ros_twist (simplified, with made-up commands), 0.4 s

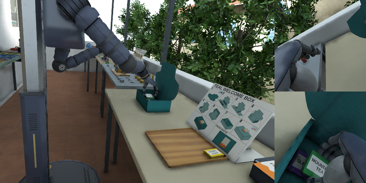R 588 55 861, 0 1 -100, 100 -8 0, 49, tips 15 10 124, 21 74 125, 4 74 125, -12 73 122, -28 75 109. L 457 292 1002, 43 -13 -89, -90 -8 -42, 96, tips 15 12 123, 21 -101 126, 4 -106 125, -13 -107 121, -28 -104 102. Base. Camera 35 -1048 1234, 37 89 -28, 93 -35 11

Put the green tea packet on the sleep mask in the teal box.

right_twist: {linear: {x: 0.001, y: 0.000, z: -0.050}, angular: {x: 0.00, y: 0.00, z: 0.00}}
right_gripper: {position: 0.034}
right_thumb: {thumb_x: 0.000, thumb_y: 0.000, thumb_z: 0.000}
right_index: {index_x: 0.000, index_y: 0.000, index_z: 0.000}
right_middle: {middle_x: 0.000, middle_y: 0.000, middle_z: 0.000}
right_ring: {ring_x: 0.000, ring_y: 0.000, ring_z: 0.000}
right_little: {little_x: 0.000, little_y: 0.000, little_z: 0.000}
left_twist: {linear: {x: 0.000, y: 0.000, z: 0.000}, angular: {x: 0.00, y: 0.00, z: 0.00}}
left_gripper: {position: 0.096}
left_thumb: {thumb_x: 0.000, thumb_y: 0.000, thumb_z: 0.000}
left_index: {index_x: 0.000, index_y: 0.000, index_z: 0.000}
left_middle: {middle_x: 0.000, middle_y: 0.000, middle_z: 0.000}
left_ring: {ring_x: 0.000, ring_y: 0.000, ring_z: 0.000}
left_little: {little_x: 0.000, little_y: 0.000, little_z: 0.000}
cmd_vel: {linear: {x: 0.000, y: 0.000}, angular: {z: 0.000}}
